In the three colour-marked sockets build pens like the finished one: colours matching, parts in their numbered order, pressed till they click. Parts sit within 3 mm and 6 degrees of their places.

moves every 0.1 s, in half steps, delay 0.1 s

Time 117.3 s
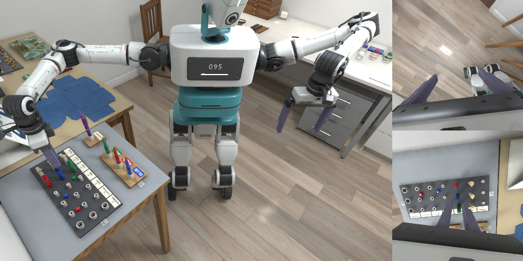C546 R377686380502600500446501584029e383619454 L598652400500600500400500495128e648580456

R499544496
R499530498
R499520498
R500510500
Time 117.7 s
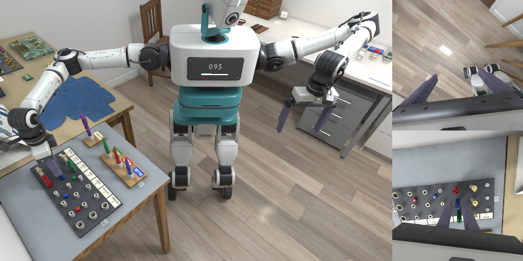C546 R376695379500600500446500584029e384622454 L598652400500600500400500495128e648580456

R502504499
hold
hold
hold
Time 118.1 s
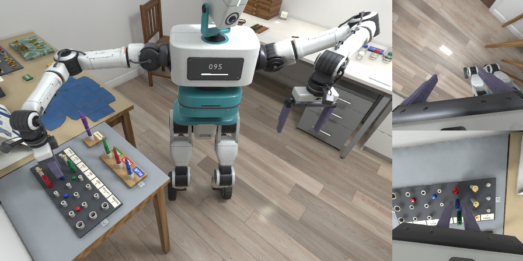C546 R376696379500600500446500584029e384621454 L598652400500600500400500495128e648580456

R500500500500500500471
hold
hold
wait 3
R500492500
